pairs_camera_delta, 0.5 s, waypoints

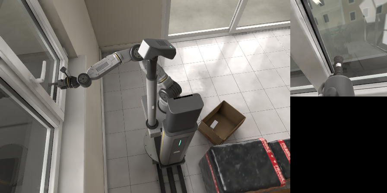R -543 -68 1135, -99 12 -10, -16 -84 52, 40. Base. Camera 2154, -3 -53 -85

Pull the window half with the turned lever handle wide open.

position x=-10 y=+52 z=+69 rotation rx=+0.3 ry=+2.6 rz=-1.1 grip=-40 | base forward=+0 left=+0 turn_left=+0.0
